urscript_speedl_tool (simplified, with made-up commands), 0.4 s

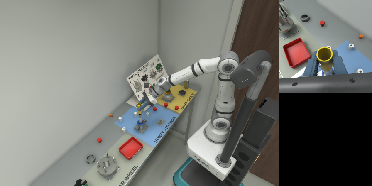R -55 853 863, -75 62 -24, -30 0 95, 27. Base. Camera 1912, -4 65 76, 100 6 0

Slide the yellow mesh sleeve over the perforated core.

speedl(in_tool([-0.016, 0.000, 0.013, 0.01, 0.02, 0.01]), a=5)
rq_move(203)
set_base([0.000, 0.000, 0.000])
